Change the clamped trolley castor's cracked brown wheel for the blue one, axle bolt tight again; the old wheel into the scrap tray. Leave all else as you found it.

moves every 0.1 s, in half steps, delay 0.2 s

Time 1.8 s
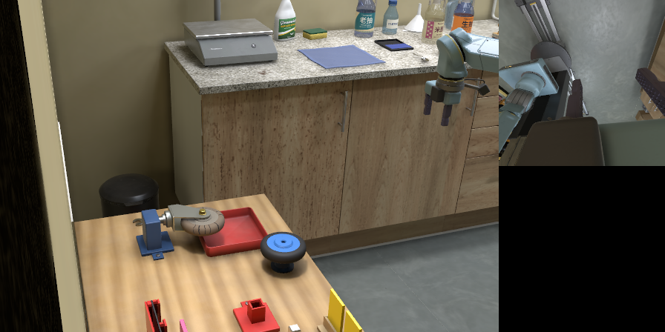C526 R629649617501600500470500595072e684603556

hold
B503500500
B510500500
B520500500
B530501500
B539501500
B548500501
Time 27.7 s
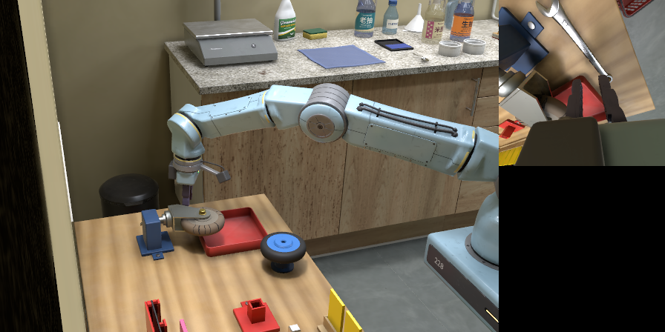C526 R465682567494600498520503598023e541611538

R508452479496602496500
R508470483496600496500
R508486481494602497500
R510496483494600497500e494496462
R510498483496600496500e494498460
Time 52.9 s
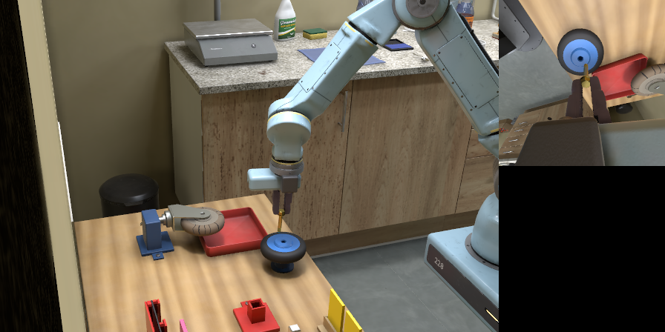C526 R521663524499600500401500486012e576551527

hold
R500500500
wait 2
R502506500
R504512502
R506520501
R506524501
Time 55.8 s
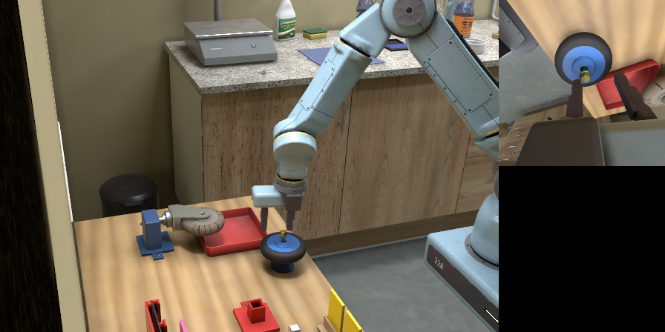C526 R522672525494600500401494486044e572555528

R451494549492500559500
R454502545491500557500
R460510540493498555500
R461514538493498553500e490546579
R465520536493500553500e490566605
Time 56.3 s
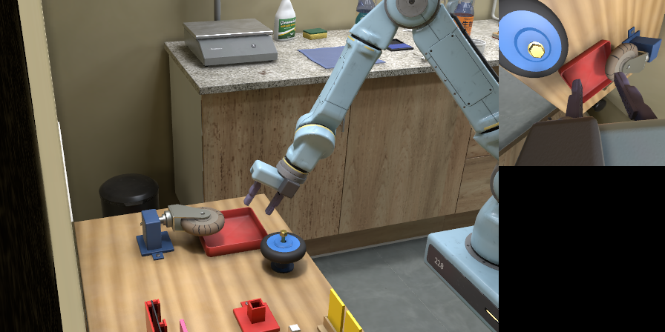C526 R510670537447585493416447489044e577554541

R469532533493500553500e490592622
R470540527493500553500e486616620
R472544525493500551500
R476546518494500543500
R479544510495500531500
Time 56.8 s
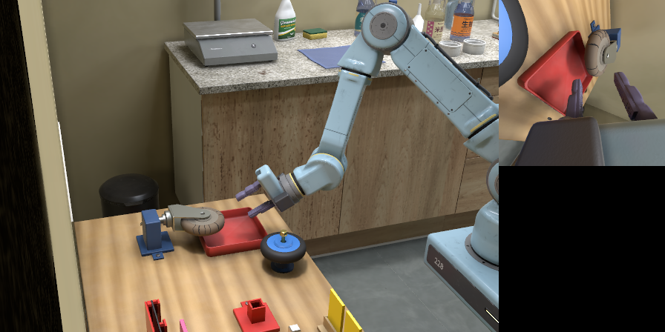C526 R501677545413548488452413493044e574574568

R486532503498500516500
R494520501
hold
R498504500
hold
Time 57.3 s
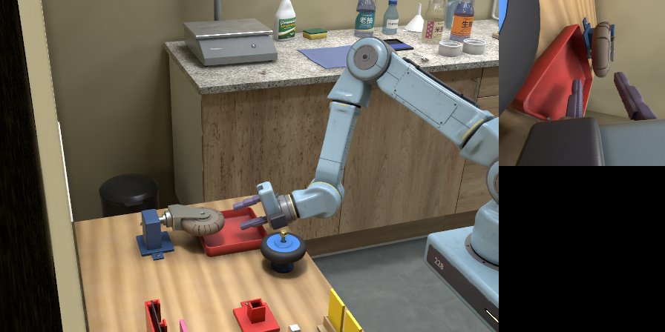C526 R497685548406531487470405495044e571596580

hold
hold
R496498498
R488498497
R477498494
R469498493
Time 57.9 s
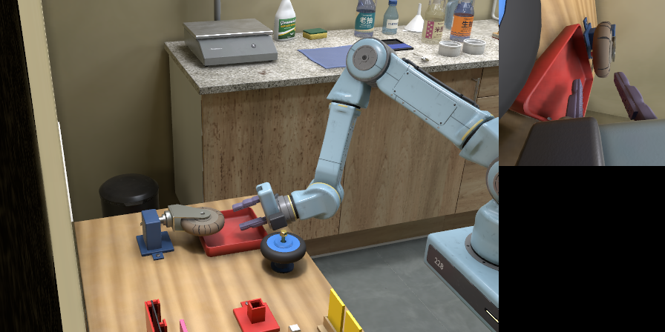C526 R497685548406531487469405495044e570596580

R467496493
R469496495
R476496496e493504495
R484496498
R492498499
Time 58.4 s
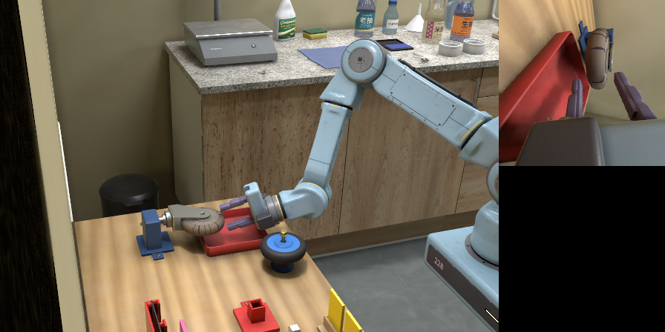C526 R489684546406531487469405495044e567596576

R496498498
R498498500
hold
hold
hold
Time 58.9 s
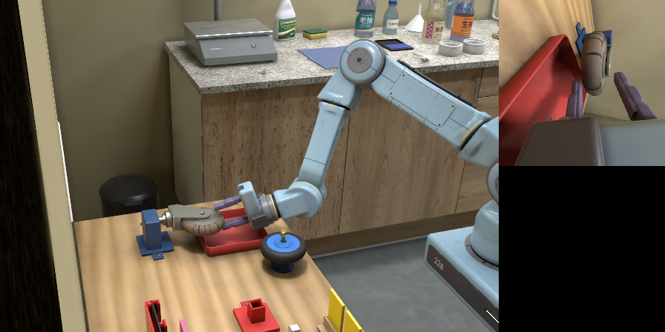C526 R486684546406531487469405495044e566596576

R500500500500500500460
R500500500500500500460
R500500500500500500460
R500500500500500500465
hold
hold
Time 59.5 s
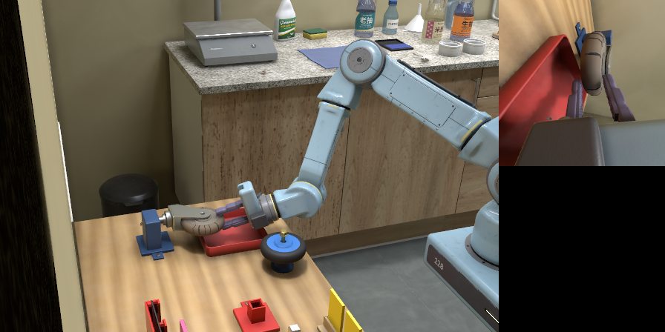C526 R486684545406531487470405495026e566596576

R502502500
R508502501
R520502504
R537500506
R549500509
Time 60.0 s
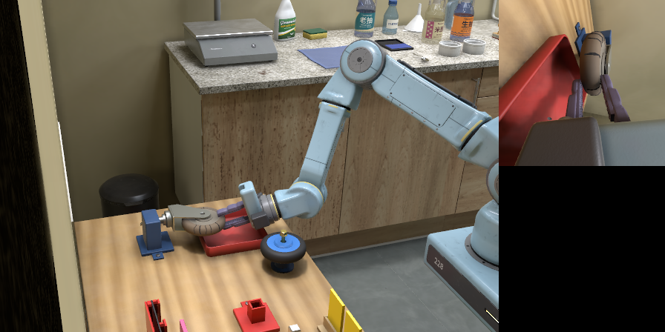C526 R487684546406530487470405496025e566596576

R559500510
R557490512500500498500
R548470513499500494500e537458510
R528450521501500486500
R505434532503500474500
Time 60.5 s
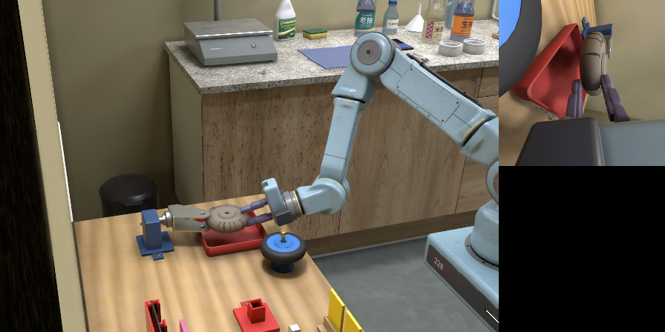C526 R501682548406532488468405496025e573593580

R489452535505500467500
R483502534505500467500
R487542529504500476500
R491548515503500488500
R498536504
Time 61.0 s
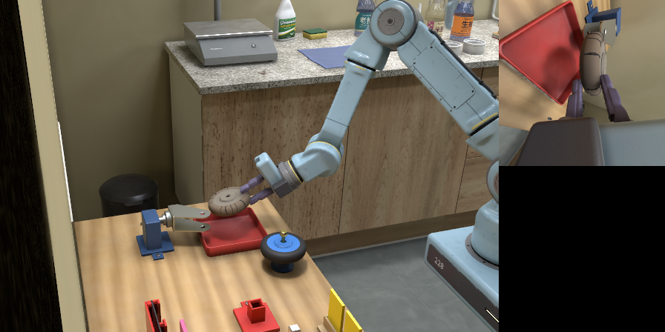C526 R501675557418556489445417492025e579573572

R500518502500500500500
hold
hold
hold
R500504498
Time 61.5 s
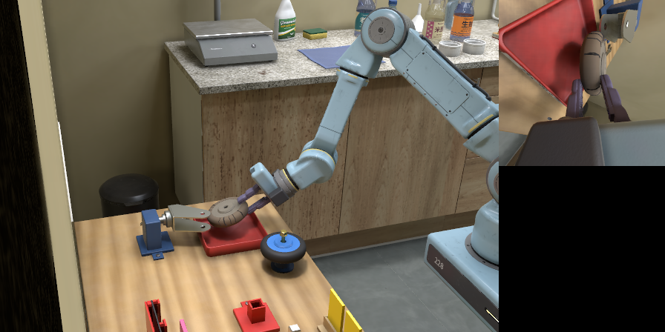C526 R501682558420559489442419492025e576577572

R500512498
R500522500
R500528500e491526513
R500526500
R500522500
R500514500
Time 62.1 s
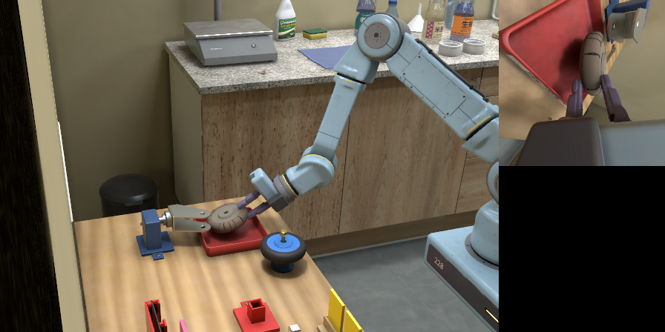C526 R501686558420559489442419492025e574581573

hold
R500504502
hold
hold
R500502500500502496519
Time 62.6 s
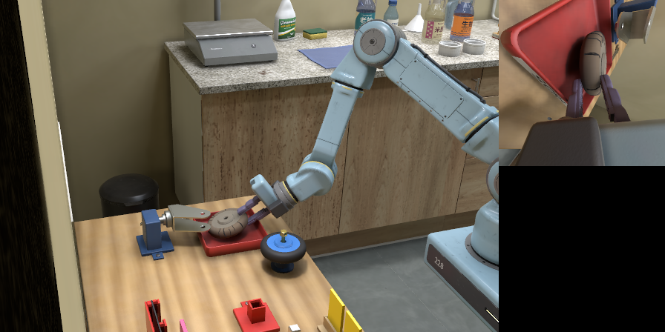C526 R500689558419558489443418492025e573585575

hold
R498500500502500498500
hold
R502500500
R504498500
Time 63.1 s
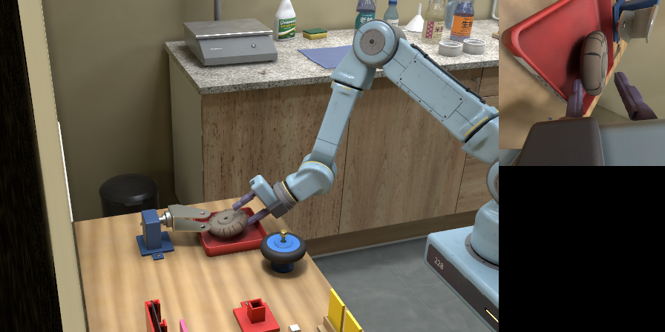C526 R500690558420559489442419492044e572584575

R510492501
R516488502
R520480502
R522468500500500498500
R525460486501500488500
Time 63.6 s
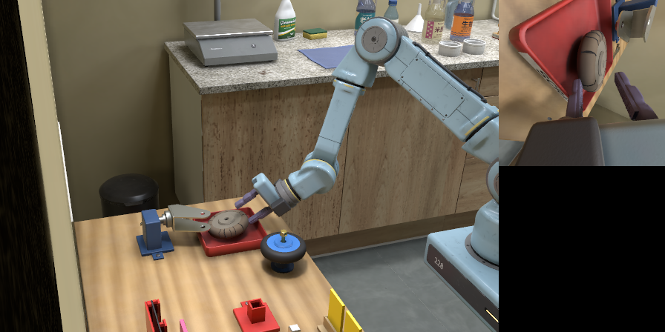C526 R503688558420559489442419492044e574582574

R528458461503500472500
R532462441506500457500
R535468430507500447500
R537472424509500443500
R537472424509500443500
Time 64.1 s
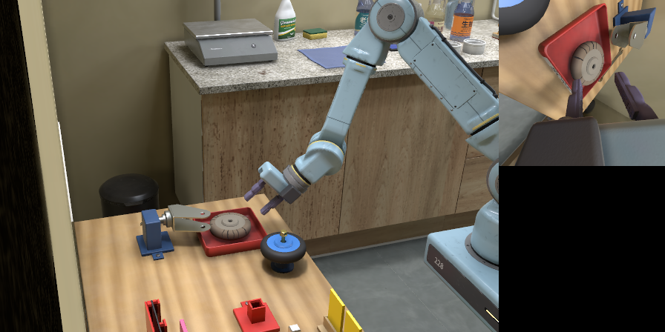C526 R510678551433573491427432490044e577566561

R537472426507500445500
R537474430507500447500
R534480432507500449500
R527488443506500457500e482500443
R517500466503500474500
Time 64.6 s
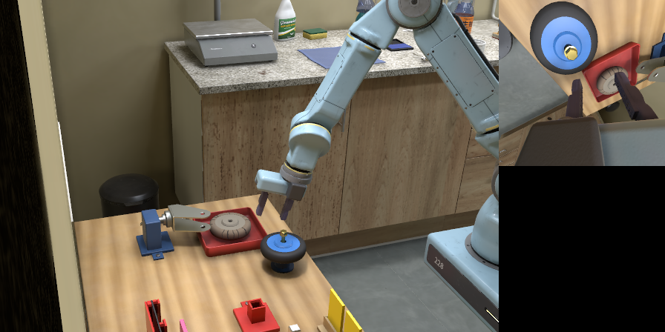C526 R520671531478598497403478486044e577552534

R507506485501500488500
R502506498
hold
hold
hold
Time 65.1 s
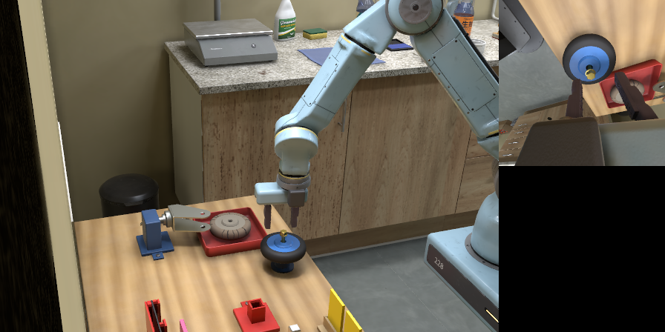C526 R524670523500600500401500486044e573553526

R498506500500500500479
R496510502
R494516503
R494520503
R494520501
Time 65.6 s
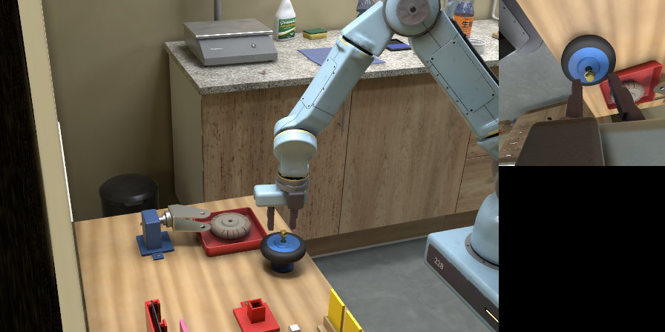C526 R524672523500600500401500486030e572554526

R494514501
R496508498
R496504498
hold
hold
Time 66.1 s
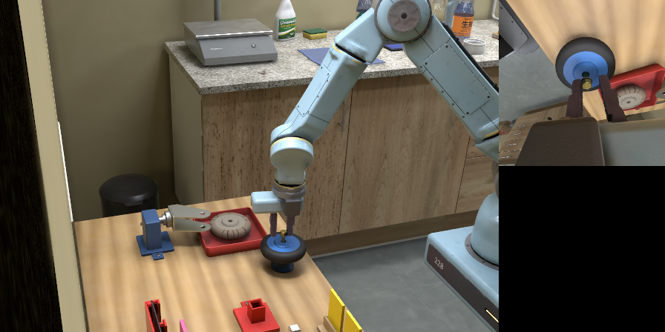C526 R522675523500600500401500486023e569557526

R500502500500500500477
hold
hold
hold
hold
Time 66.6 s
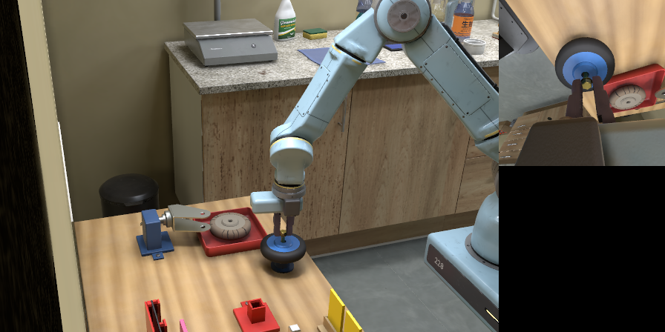C526 R522675523500600500401500486012e569557526

hold
R500500500
R500494500
R500486500
R500468502
R496454504500504500500
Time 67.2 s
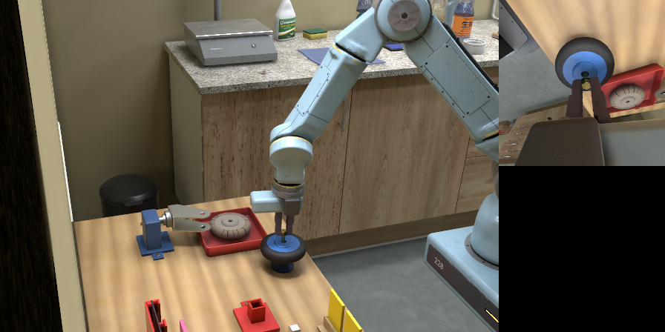C526 R522675523500600500401500486012e569556526

R480454520500518500500
R460470542500532500500
R440490564500548500500
R425504578500562500500
R418512584500566500500
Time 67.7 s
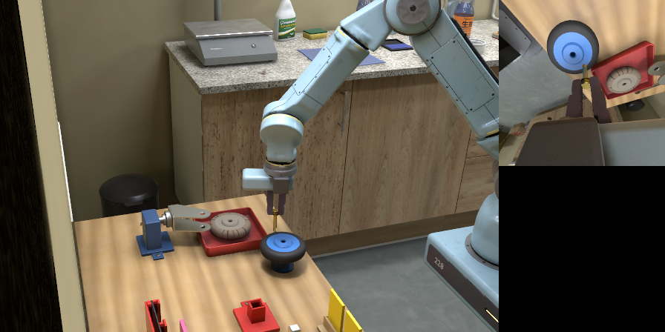C526 R516665530500600500400500504012e573553527

R418514586500566500500
R427516577500560500500
R442518562500548502500
R463516538500530502500
R484512518500514500500
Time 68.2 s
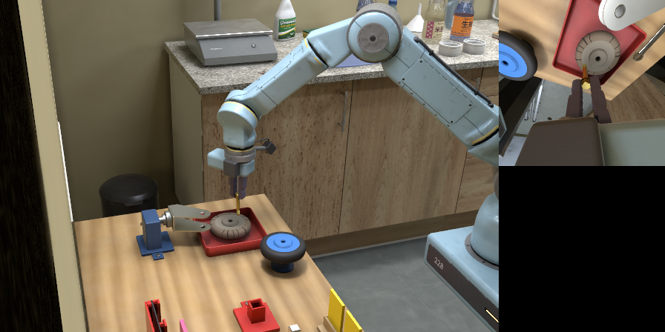C526 R495669552501600500419501559012e560568534

R494506505
R498504500
hold
R500500500
hold
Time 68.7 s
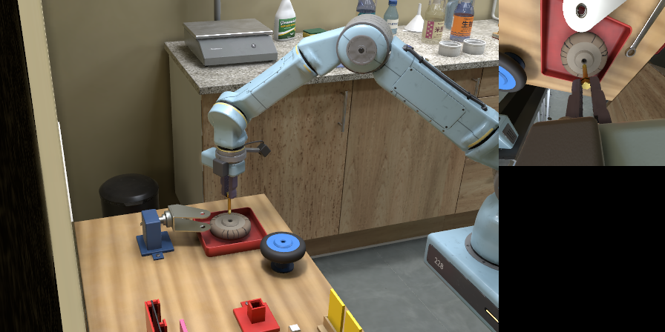C526 R492671556500600500426500567012e556574536

hold
R502506500
R502512502
R502520502
R502524502
R502528500
R500530500
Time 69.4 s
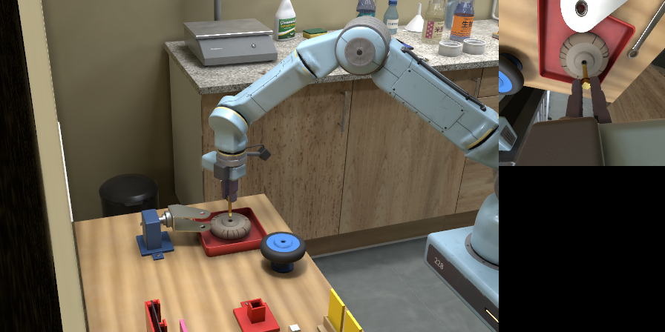C526 R492674556500600500426500567012e556575536

R500530500
R500528500
R500520500
R500512500
R500504500
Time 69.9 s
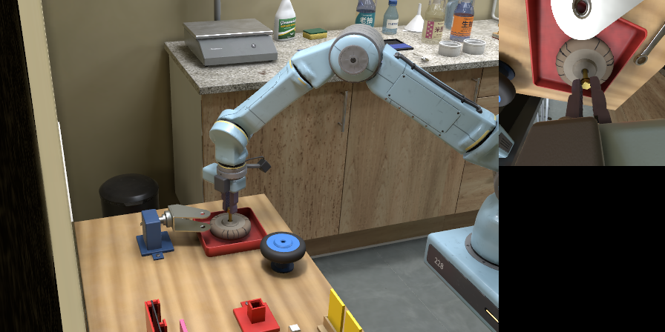C526 R492682556500600500426500567012e553579537

hold
hold
R500500500500500500532
hold
hold
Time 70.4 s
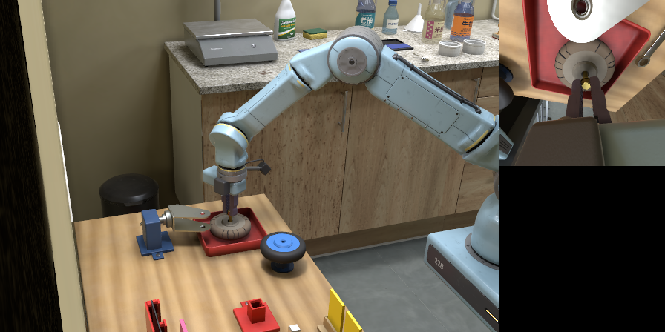C526 R492683556500600500426500567012e553580537

hold
hold
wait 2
R500496498
R502488498502500502500
R507476493504500504500
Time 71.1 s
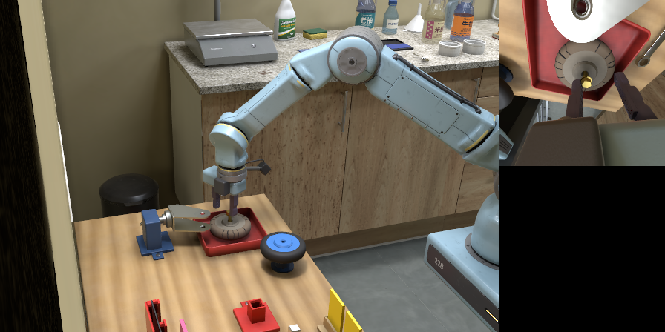C526 R492683556500600500426500567044e553580537

R515468485507502509500
R529472469516502517500
R544480456522500524500
R546488453525500526500
R542494458522500524500
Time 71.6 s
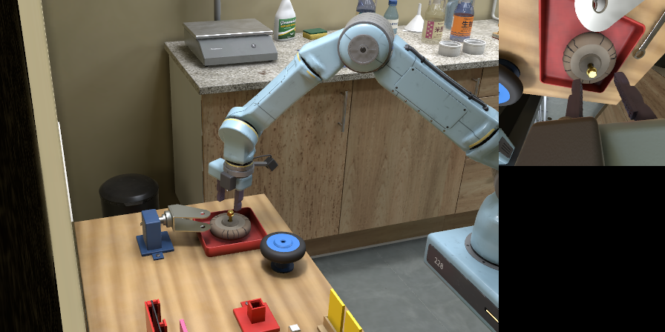C526 R496677552493600507427490567044e557570531

R536498460520500522500
R536500460520500520500
R536498460518500520500
R534498460518500520500
R534498460518500520500
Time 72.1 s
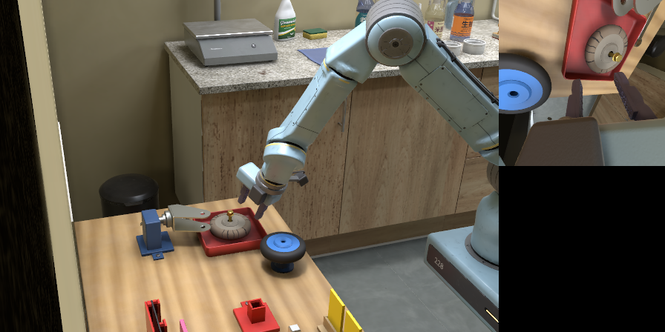C526 R507675540471592527432461562044e563561505

R536498458518500520500e519522386
R542498456522500522500e525528385
R546498451525500526500e533536382
R551500445527500528500e540554370
R555510444529500529500e546584351
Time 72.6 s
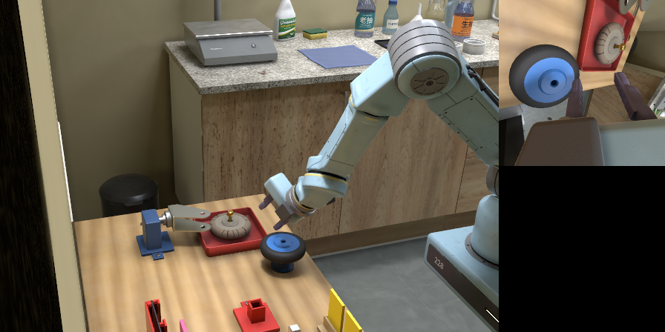C526 R518674529454578542443438553044e569565474

R555520440531500533500e559618338
R549530443529500531500e562632355
R544540452527500530500e559634384
R533546467522500524500e550626415
R520546480516500517500
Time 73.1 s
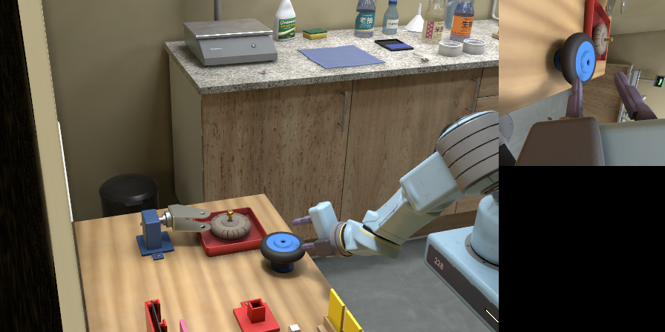C526 R532677514435548559465412532044e583589435

R507536493509502509500
R500526500
R498514500
hold
R498502500
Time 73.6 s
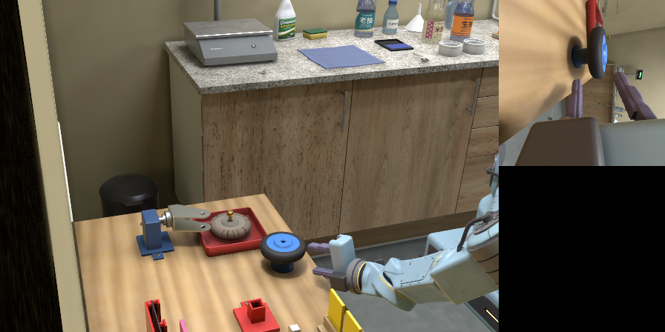C526 R537687509430530564478405520044e592614421

hold
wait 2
R496500504
R493500509
R485502515
R478502522
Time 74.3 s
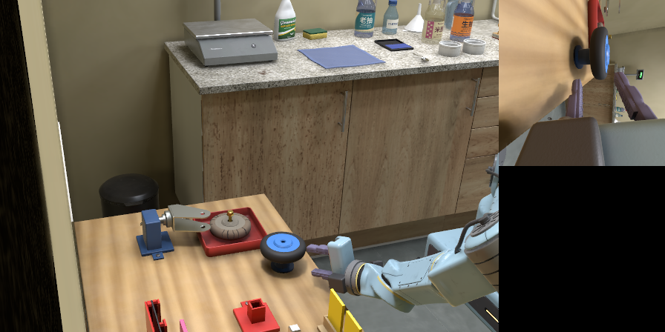C526 R536688510430531564477405521044e591614421

R474500527
R476500524
R482498518
R487496511
R493496507
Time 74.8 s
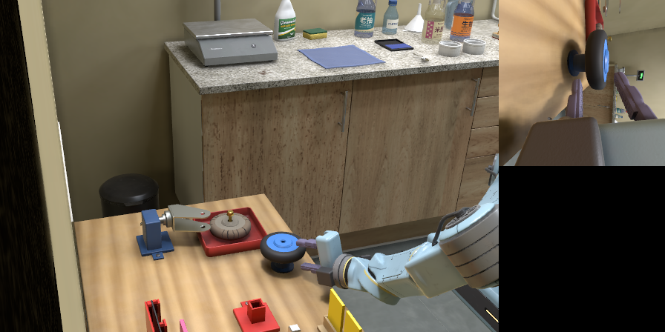C526 R531688515430531564477405521044e582615426

hold
R500498500
hold
R500500500
hold
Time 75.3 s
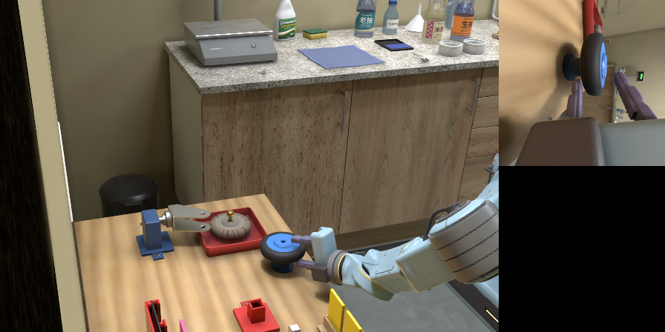C526 R529688517430531564477405521044e580614427

R500500500500500500460
R500500500500500500460
R500500500500500500460
hold
hold
hold
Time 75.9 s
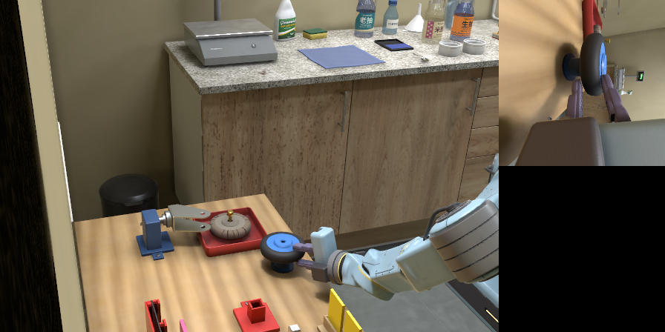C526 R529688517430531564477405521026e580614427

hold
R500496500
R498490502
R487478507500496500500
R469468513500494500500
R444460524500490500500
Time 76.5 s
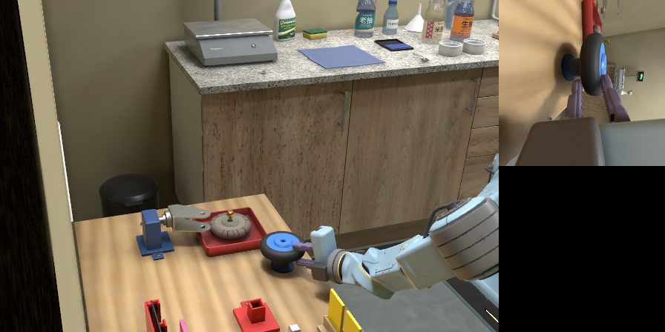C526 R528687517430531564477405521025e580613428

R423456534500484502500e442446564
R412456541500484502500e439448574
R415458536500484502500
R434468526502486502500
R460480518502492502500
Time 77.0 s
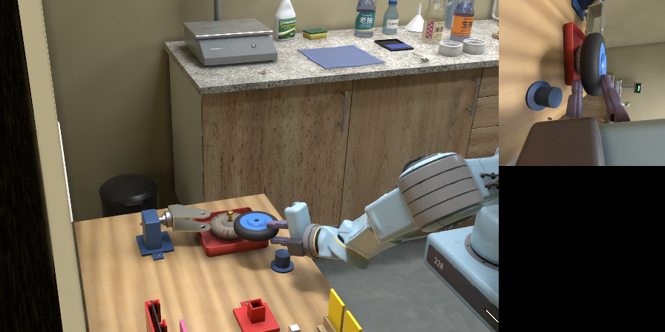C526 R512677524423532556475405519025e568601441

R481490508
hold
hold
hold
hold
hold
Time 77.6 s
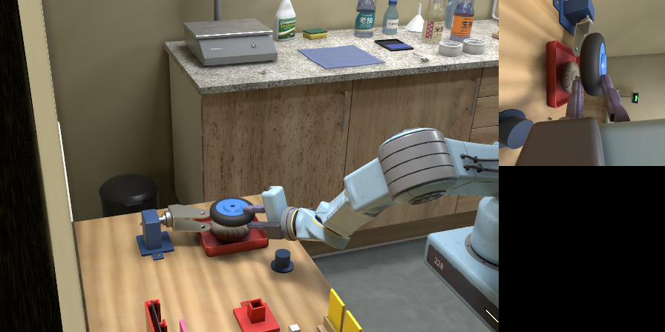C526 R502672528420531551474405516025e563597449

hold
R500498500
R500500500
R500510498
R498524498
R496540498500498500500
R494552501
R487544507
R479530512
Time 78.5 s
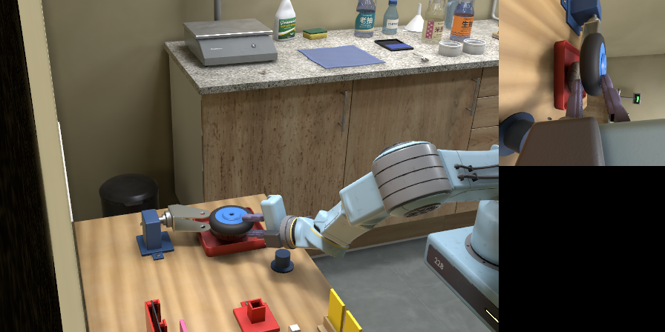C526 R501679528419531550474405516025e561602449

R472516519
R466504521
R464498522
R466498521
R470498519
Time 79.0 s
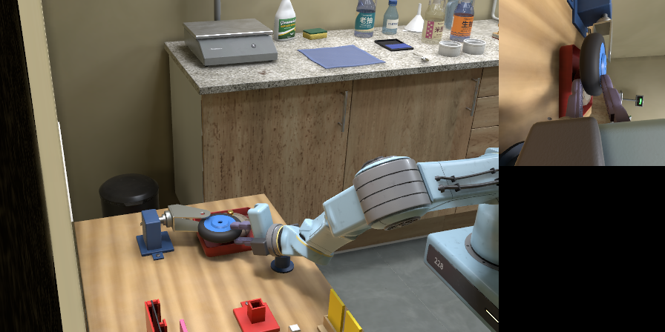C526 R494685533419531550474405516025e556610452

R472498519
R475498514
R481500512
R487500509
R492500505
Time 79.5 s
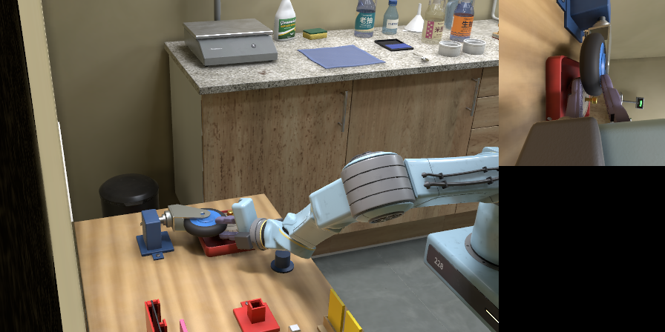C526 R486684538419531550474405516025e552610458

hold
R500498500
hold
hold
R500500500500500500518
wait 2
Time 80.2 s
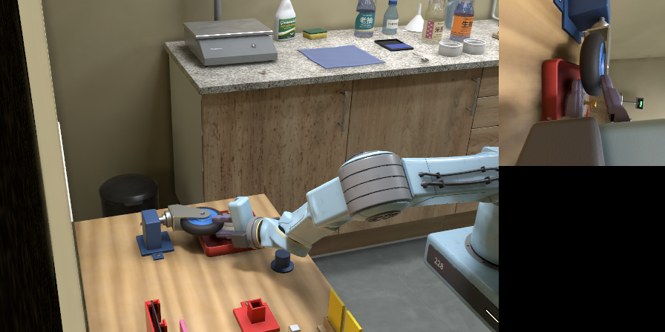C526 R485684539419531550474405516025e551611460

hold
hold
R500502500
R504502498
R511500493
R519498488
